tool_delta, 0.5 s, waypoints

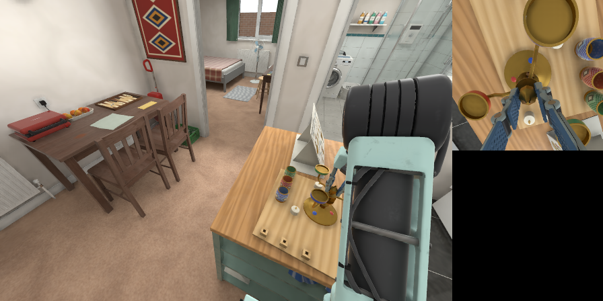R 435 534 414, 0 100 0, -85 0 53, 28. Base. Camera 1509, 0 63 78, 100 0 0

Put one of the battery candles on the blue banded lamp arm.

R500500500500500500514 B500500500
